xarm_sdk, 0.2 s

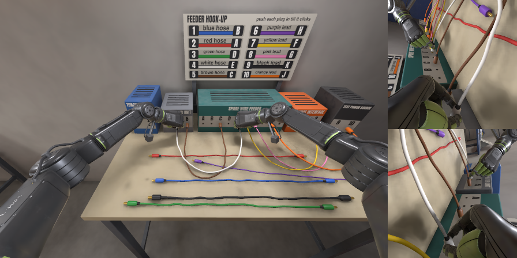R 705 -218 66, 65 1 -76, -1 100 0, 3, tips 15 33 124, 16 58 126, 7 45 63, -11 43 56, -22 42 51. L 700 94 65, 63 0 -78, 0 100 1, 2, tips 15 -35 124, 16 -59 125, 7 -45 63, -10 -43 56, -22 -41 51. Base. Camera 110 1 517, 79 1 -62, 1 -100 0
right.set_servo_cartesian([705.3, -218.2, 65.8, 179.8, 40.8, -179.4])
right.set_gripper_position(24)
right.move_thumb(14.5, 33.5, 124.4)
right.move_index(16.1, 57.5, 126.2)
right.move_middle(6.7, 44.9, 62.6)
right.move_ring(-10.5, 43.2, 55.6)
right.move_little(-22.1, 41.9, 50.7)
left.set_servo_cartesian([700.4, 93.6, 65.1, 179.4, 39.1, 179.5])
left.set_gripper_position(22)
left.move_thumb(15.4, -34.9, 123.9)
left.move_index(15.7, -59.2, 125.1)
left.move_middle(6.7, -45.3, 62.8)
left.move_ring(-9.8, -42.7, 55.6)
left.move_little(-21.7, -41.5, 50.8)
base.move(0.0, 0.0, 0.0)

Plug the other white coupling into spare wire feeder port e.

right.set_servo_cartesian([710.2, -221.0, 66.5, 180.2, 45.7, -176.5])
right.set_gripper_position(0)
right.move_thumb(18.5, 67.8, 108.0)
right.move_index(23.2, 21.5, 106.2)
right.move_middle(6.6, 44.6, 63.2)
right.move_ring(-10.7, 43.6, 55.4)
right.move_little(-21.5, 41.3, 51.1)
left.set_servo_cartesian([704.2, 95.9, 65.1, 179.2, 45.0, 178.3])
left.set_gripper_position(0)
left.move_thumb(17.9, -65.3, 109.8)
left.move_index(21.3, -29.8, 110.1)
left.move_middle(6.7, -45.3, 62.9)
left.move_ring(-10.1, -42.8, 56.0)
left.move_little(-21.0, -40.7, 51.6)
